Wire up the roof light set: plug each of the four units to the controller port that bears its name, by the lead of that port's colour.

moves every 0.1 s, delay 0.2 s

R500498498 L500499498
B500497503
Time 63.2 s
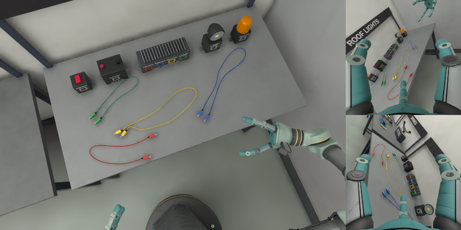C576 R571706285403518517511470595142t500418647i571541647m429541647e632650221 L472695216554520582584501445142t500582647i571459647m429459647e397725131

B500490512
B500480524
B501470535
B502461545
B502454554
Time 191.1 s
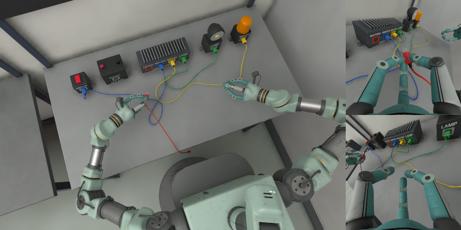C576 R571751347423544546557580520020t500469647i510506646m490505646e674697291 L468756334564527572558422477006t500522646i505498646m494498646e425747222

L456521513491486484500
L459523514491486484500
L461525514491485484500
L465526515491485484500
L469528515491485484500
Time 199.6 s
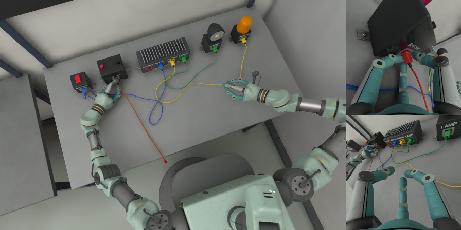C576 R571751347423544546557580520020t500469647i510506646m490505646e674697291 L434778361542521589519403514020t500530647i510494646m489494647e439750245

hold
hold
hold
hold
hold
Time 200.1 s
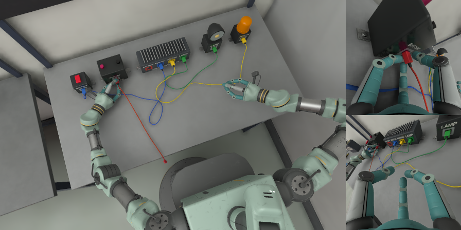C576 R571751347423544546557580520020t500469647i510506646m490505646e674697291 L434778361542521589519403514020t500530647i510494646m489494647e439750245

hold
hold
hold
hold
hold
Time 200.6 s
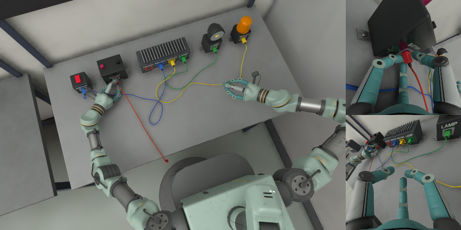C576 R571751347423544546557580520020t500469647i510506646m490505646e674697291 L434778361542521589519403514020t500530647i510494646m489494647e439750245

hold
hold
hold
hold
hold
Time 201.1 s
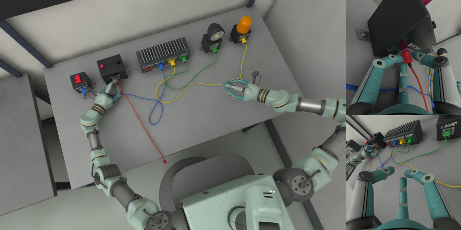C576 R571751347423544546557580520020t500469647i510506646m490505646e674697291 L434778361542521589519403514020t500530647i510494646m489494647e439750245

hold
hold
hold
hold
hold
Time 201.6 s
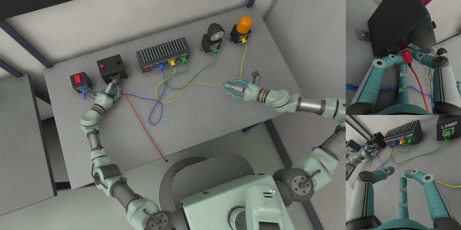C576 R571751347423544546557580520020t500469647i510506646m490505646e674697291 L434778361542521589519403514020t500530647i510494646m489494647e439750245

hold
hold
hold
hold
hold
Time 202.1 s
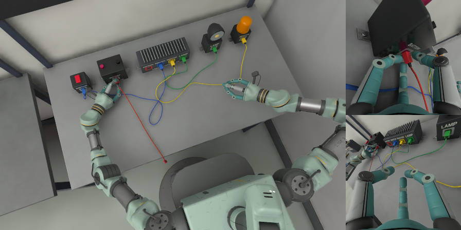C576 R571751347423544546557580520020t500469647i510506646m490505646e674697291 L434778361542521589519403514020t500530647i510494646m489494647e439750245

hold
hold
hold
hold
hold
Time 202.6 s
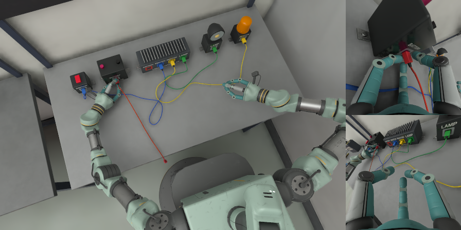C576 R571751347423544546557580520020t500469647i510506646m490505646e674697291 L434778361542521589519403514020t500530647i510494646m489494647e439750245

L502498494499501499500
L504498488499502498500
L508498482498503497500
L512498479497505497500
L517498481496506497500
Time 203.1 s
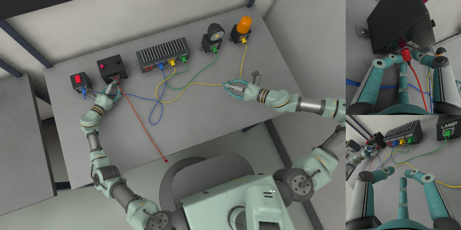C576 R571751347423544546557580520020t500469647i510506646m490505646e674697291 L436778358544521587518403515020t500530647i510494647m489494647e437751242

L521497485496508497500
L524498490496508497500
L524497494496507497500
L522497498496506498500
L517497499497504498500
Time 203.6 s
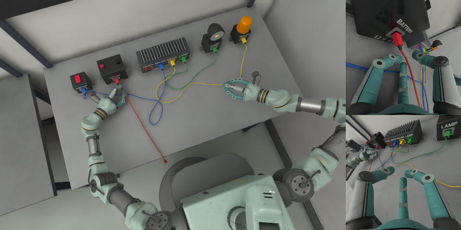C576 R571751347423544546557580520020t500469647i510506646m490505646e674697291 L444778352553524581515403519020t500530647i510494647m489494647e435751238

L511497500
hold
L501498499500501500500
hold
hold
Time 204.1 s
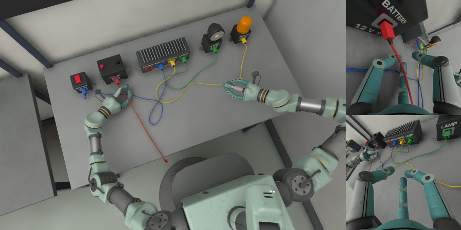C576 R571751347423544546557580520020t500469647i510506646m490505646e674697291 L449777352556526579515403521020t500530647i510494647m489494647e435751238

hold
hold
L505498494500502500500t500495500i496502500m505503500
L510497487500505500500
L518497476499510501500t500495500i496503500m505503500
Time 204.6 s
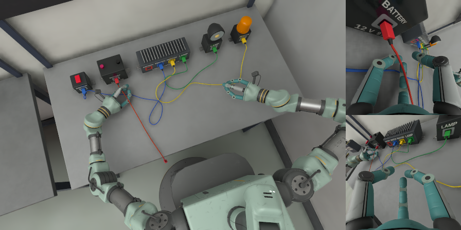C576 R571751347423544546557580520020t500469647i510506646m490505646e674697291 L449777352557526578515403521018t500529647i509495647m490494647e435750239

L524495467499514501500t500495500i495503500m506503499
L528495461499517501500t500495500i495503500m506503499
L530495458500518500500t500495500i494503499m507503499
L530496457500518500500t500495500i493502498
L529497457500518500500t500495500m506502498
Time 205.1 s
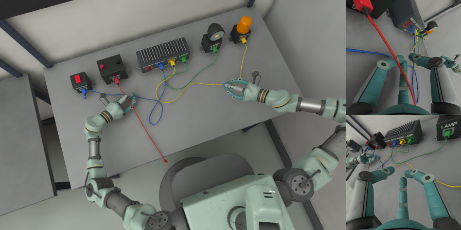C576 R571751347423543546557580520020t500469647i510506646m490505646e674697291 L459776339570527565520404519006t500521647i507498649m494498649e431750231

L528498456499518501500t500495500
L528497456499518501500t500495500e494499485
L527498455499517501500t500495500
L527498456500517500500t500495500
L527498456500516500500t500495500
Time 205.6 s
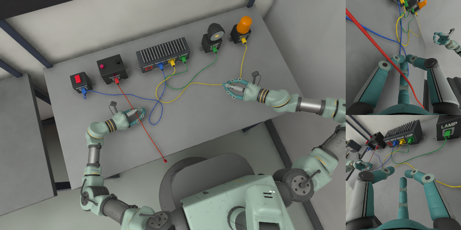C576 R571751347423544546557580520020t500469647i510506646m490505646e674697291 L472776320584529545525404514001t500513647i506499649m494499649e427749223

L528498456500515500500t500494500
L528498456500514500500t500494499
L528498455500513500500t500493499
L528498456500512500500t500492499
L529497456500512500500t500492499i494503497
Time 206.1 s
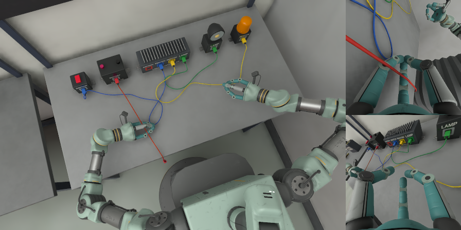C576 R571751347423544546557580520020t500469647i510506646m490505646e674697291 L483775301592529526528404508000t500508648i506497649m494497650e425748215

L528497456500511500500t500493496i490506494m510506494
L527496455500510500500t500485491i479513486m520513486
L523492454500508500500t500477484i469518475m530519475
L518484455500507500500t500472480i464522466m536522466
L513473461500505499500i464521467
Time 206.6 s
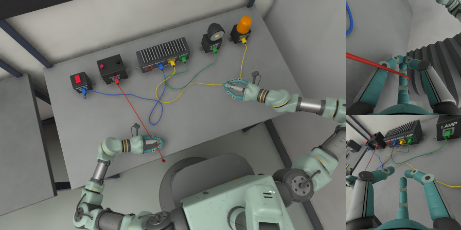C576 R571751347423544546557580520020t500469647i510506646m490505646e674697291 L495774281595529512529404504000t500505648i505496649m495496649e423746206

L508463468
L502455479500502499500
L496450486
L491449492
L487449493500500499500
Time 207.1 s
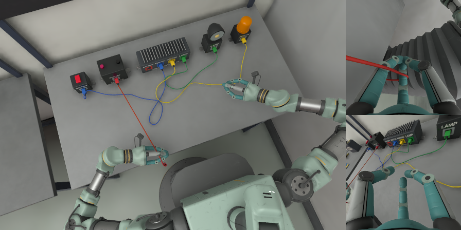C576 R571751347423544546557580520020t500469647i510506646m490505646e674697291 L497759269595529507529404502000t500505647i505496649m495496649e417738199

L484449494500500498500
L481450494
L480450493500500498500
L480453493500500498500
L484460494
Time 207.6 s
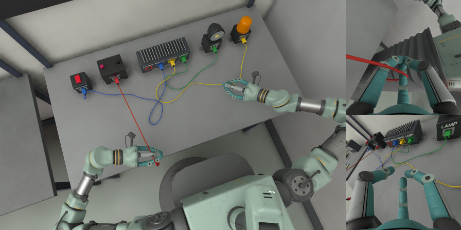C576 R571751347423544546557580520020t500469647i510506646m490505646e674697291 L490738267596527507527404502000t500505647i505496649m495496649e412726196

L488471495
L493483497501500499500
hold
hold
hold
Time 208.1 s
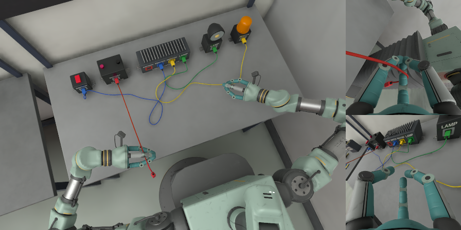C576 R571751347423544546557580520020t500469647i510506646m490505646e674697291 L485727266596526507526403502000t500505647i505496649m495496649e410719194

hold
hold
hold
L501499498
hold
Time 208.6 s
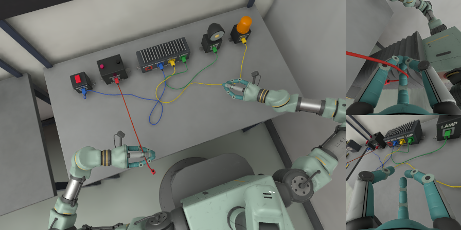C576 R571751347423544546557580520020t500469647i510506646m490505646e674697291 L485727266596526507525403502000t500505647i505496649m495496649e410719194

L501499498
hold
hold
hold
hold
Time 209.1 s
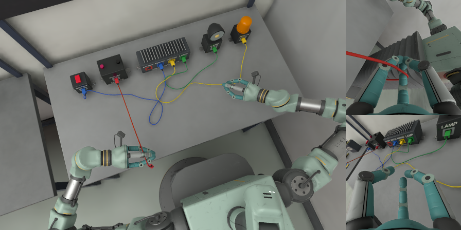C576 R571751347423544546557580520020t500469647i510506646m490505646e674697291 L485727266596525507525403502000t500505647i505496649m495496649e410719194

hold
hold
hold
hold
hold
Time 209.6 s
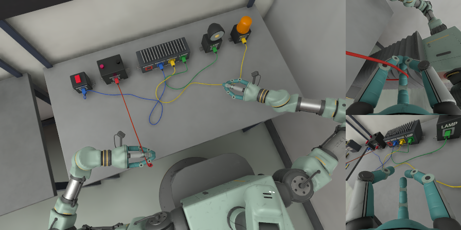C576 R571751347423544546557580520020t500469647i510506646m490505646e674697291 L485727266596526507525403502000t500505647i505496649m495496649e410719194

hold
hold
hold
hold
hold
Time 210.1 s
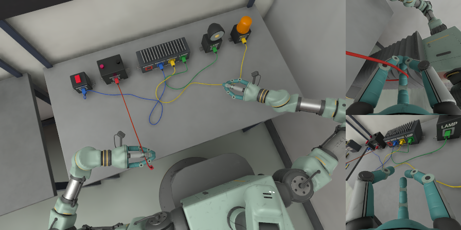C576 R571751347423544546557580520020t500469647i510506646m490505646e674697291 L485727266596526507525403502000t500505647i505496649m495496649e410719194

hold
hold
hold
hold
hold
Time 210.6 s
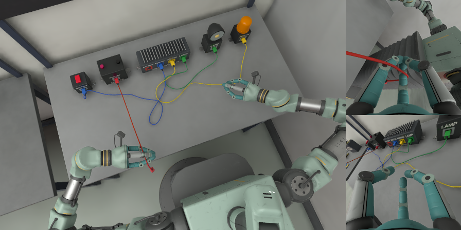C576 R571751347423544546557580520020t500469647i510506646m490505646e674697291 L485727266596526507525403502000t500505647i505496649m495496649e410719194

hold
hold
hold
hold
hold
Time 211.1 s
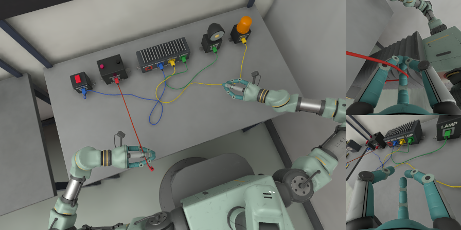C576 R571751347423544546557580520020t500469647i510506646m490505646e674697291 L485727266596526507525403502000t500505647i505496649m495496649e410719194

hold
hold
hold
hold
hold
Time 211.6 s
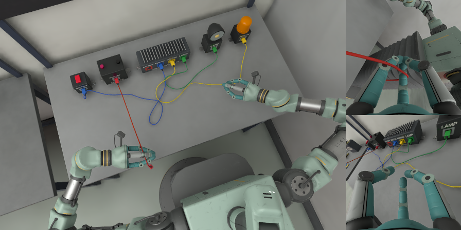C576 R571751347423544546557580520020t500469647i510506646m490505646e674697291 L485727266596526507525403502000t500505647i505496649m495496649e410719194

hold
hold
hold
hold
hold
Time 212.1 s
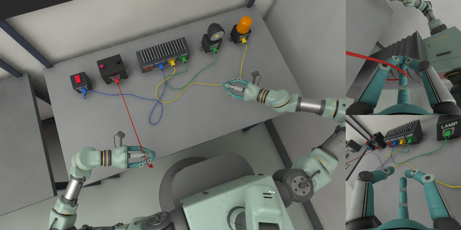C576 R571751347423544546557580520020t500469647i510506646m490505646e674697291 L485727266596526507525403502000t500505647i505496649m495496649e410719194

hold
hold
hold
hold
hold
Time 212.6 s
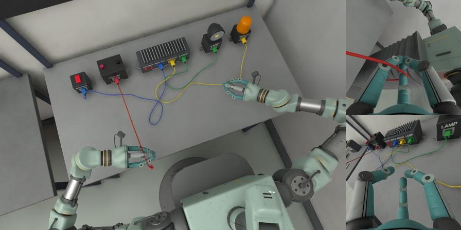C576 R571751347423544546557580520020t500469647i510506646m490505646e674697291 L485727266596526507525403502000t500505647i505496649m495496649e410719194

hold
hold
hold
hold
hold
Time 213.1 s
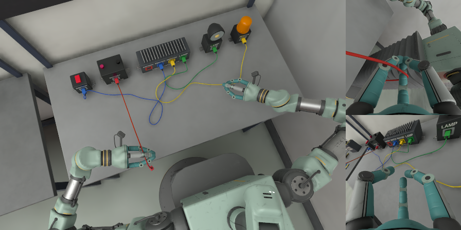C576 R571751347423544546557580520020t500469647i510506646m490505646e674697291 L485727266596526507525403502000t500505647i505496649m495496649e410719194

hold
hold
hold
hold
hold
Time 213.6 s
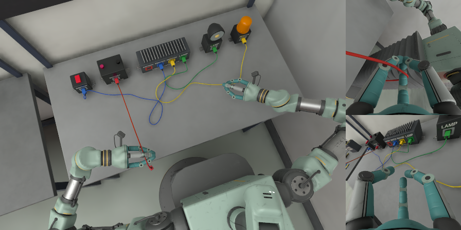C576 R571751347423544546557580520020t500469647i510506646m490505646e674697291 L485727266596526507525403502000t500505647i505496649m495496649e410719194

hold
L505498500500499500500
L510498502500498500500
L517498506500497500500
L523498509500496500500
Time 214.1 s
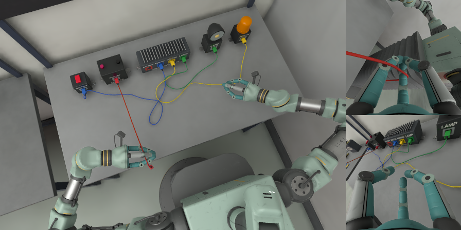C576 R571751347423544546557580520020t500469647i510506646m490505646e674697291 L486727266596525508525403502000t500505647i505496649m495496649e410720194

L531497514500495500500
L537497518500493500500
L544497524500491500500
L549498528500489500500
L552498533500488500500
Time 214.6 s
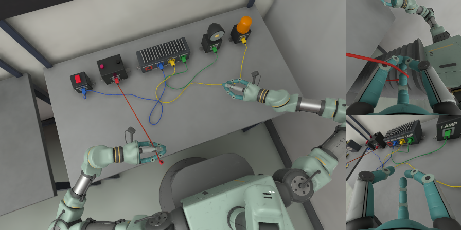C576 R571751347423544546557580520020t500469647i510506646m490505646e674697291 L499727273595526515525403505000t500504647i505496649m495496649e412727203

L553498537501487500500
L552498541501486500500
L550499544501485500500
L547500548501485500500
L544501550501485500500
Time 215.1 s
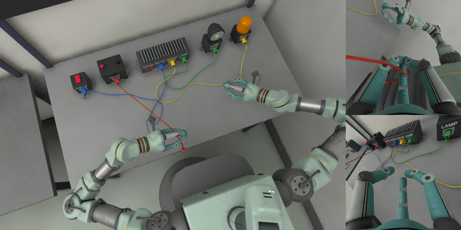C576 R571751347423544546557580520020t500469647i510506646m490505646e674697291 L520727290591526533524403509000t500504647i505496649m495496649e420737225

L539506552500486500500
L535511552500487501500
L529516549500489501500
L524520545499490502500
L517522540499491502500
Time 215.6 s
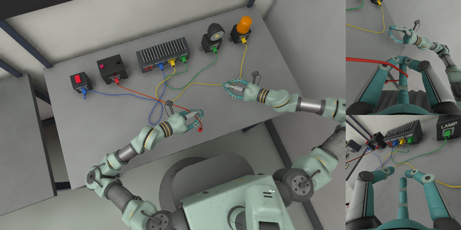C576 R571751347423544546557580520020t500469647i510506646m490505646e674697291 L536731313583526549522403513000t500504647i505496649m495496649e436746247

L512522536499492502500
L508520529499494502500
L506517524500496501500
L504513517500497501500
L503510512
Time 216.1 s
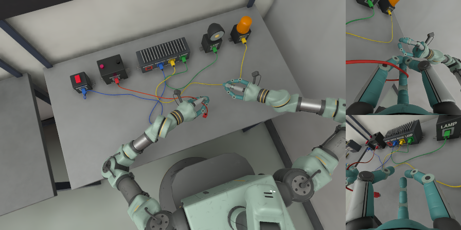C576 R571751347423544546557580520020t500469647i510506646m490505646e674697291 L542740328578529556523404517000t500504647i505496649m495496649e447752253

L500509506499499501500
L497511501499500502500
L493514498498500503500
L489517496497501504500
L485518494496502505500
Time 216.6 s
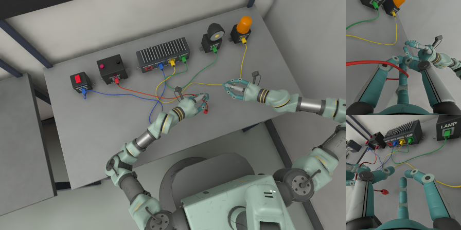C576 R571751347423543546557580520020t500469647i510506646m490505646e674697291 L542746331576531557525405518000t500504647i505496649m495496649e448753254

L480518491496503506500
L475518488495504507500
L472518486494504508500
L470519485493505510500
L470519485493506511500
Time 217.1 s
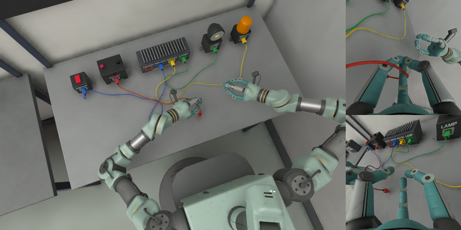C576 R571751347423543546557580520020t500469647i510506646m490505646e674697291 L534754328575541551534409523000t500504647i505496649m495496649e441749250

L470519485492507512500
L471520484492507513500
L472521484492507514500
L473522484492507514500
L474522484492507515500
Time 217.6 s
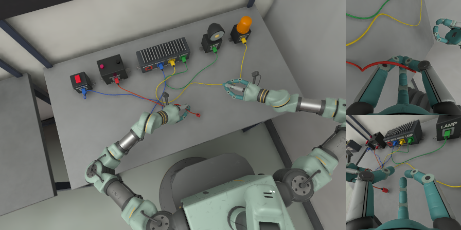C576 R571751347423543546557580520020t500469647i510506646m490505646e674697291 L521764322570559539552420529000t500504647i505496649m495496649e432739248

L474523483492507515500
L475521483493507515500
L475519483493506515500
L477516484494506515500
L479513485494506515500
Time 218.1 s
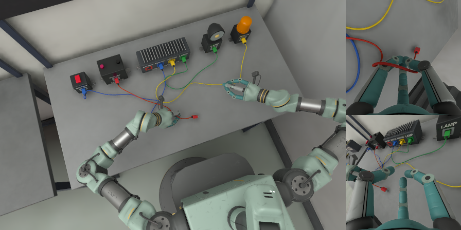C576 R571751347423544546557580520020t500469647i510506646m490505646e674697291 L510774315559577525571436531000t500504647i505496649m495496649e427732248

L483509487495505513500
L486506489496504511500
hold
L496501496
hold
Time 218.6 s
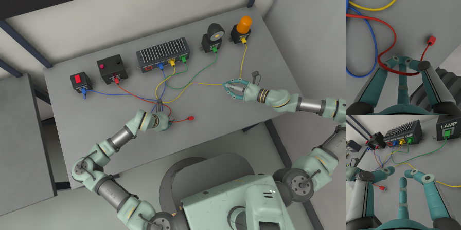C576 R571751347423543546557580520020t500469647i510506646m490505646e674697291 L502779310545588516583452529000t500504647i505496649m495496649e426726251

hold
hold
hold
hold
hold
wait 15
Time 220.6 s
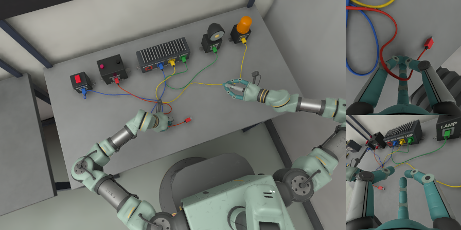C576 R571751347423544546557580520020t500469647i510506646m490505646e674697291 L502779310545588516583453529000t500504647i505496649m495496649e426726251

hold
hold
hold
hold
hold
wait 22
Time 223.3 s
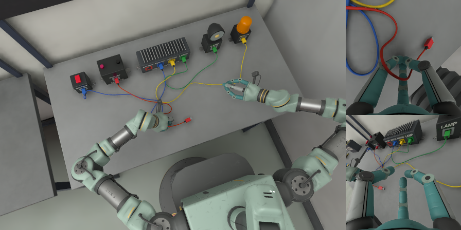C576 R571751347423543546557580520020t500469647i510506646m490505646e674697291 L502779310545588516583453529000t500504647i505496649m495496649e426726251

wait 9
Lt500479486i470518474m530518474
Lt500508499i504498500m495498500
hold
Lt500508498i503499499m496498499
Lt500510499i500500498m501500498
Lt500512500i499501498
Lt500514501
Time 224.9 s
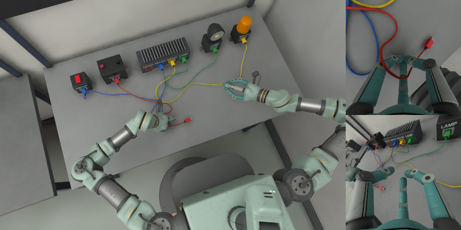C576 R571751347423543546557580520020t500469647i510506646m490505646e674697291 L502779310545588516583453529005t500513645i508495648m491495648e426726251

Lt500516501
Lt500512501
hold
hold
Lt500501500
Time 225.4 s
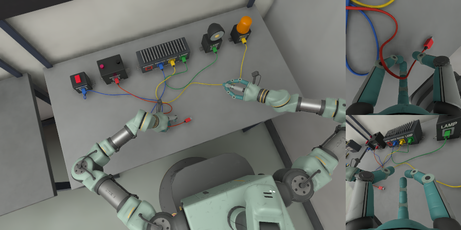C576 R571751347423544546557580520020t500469647i510506646m490505646e674697291 L502779310545588516583453529018t500534646i507496647m493495647e426726251

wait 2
L497497497498500505500
L494496496496500510500
L491493496494500516500
L489489495493500519500
L488483495494500519500
